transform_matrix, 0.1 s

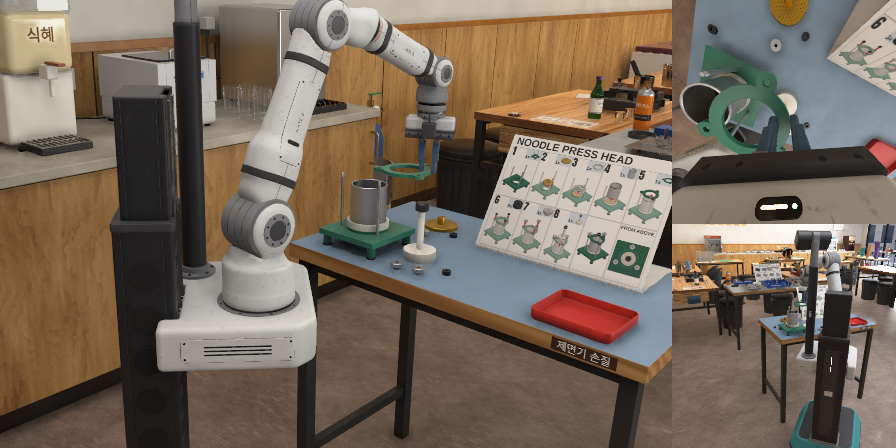R 461 309 213, 0 -1 -100, 95 -31 0, 18. Base. Camera 49 -1415 656, 11 94 -32, 99 -11 3
matrix: 0.309 0.951 -0.001 0.461 0.951 -0.309 -0.005 0.309 -0.006 0.000 -1.000 0.213; gripper: 0.018
base: 0.000 0.000 0.000

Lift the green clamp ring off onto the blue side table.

matrix: 0.310 0.951 -0.001 0.509 0.951 -0.310 -0.005 0.283 -0.005 0.001 -1.000 0.202; gripper: 0.000
